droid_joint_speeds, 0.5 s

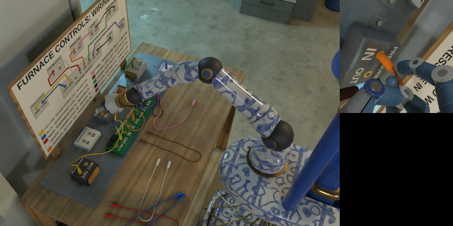R joints 14 57 30 77 88 -18 -108, 806 44 919, 73 2 -68, 68 6 73, 20, tips 0 28 102, 13 2 143, -13 1 143. Torso joints 538. Base. Camera 127 798 2071, 26 -58 -77, -91 -42 1

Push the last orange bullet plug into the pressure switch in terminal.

[0.00, 0.00, 0.00, 0.00, 0.00, 0.00, 0.00, 0.83, 0.000, 0.000, -0.002, -0.008, 0.005, 0.006, 0.008, 0.006, 0.005, 0.000, 0.000, 0.000, 0.000]
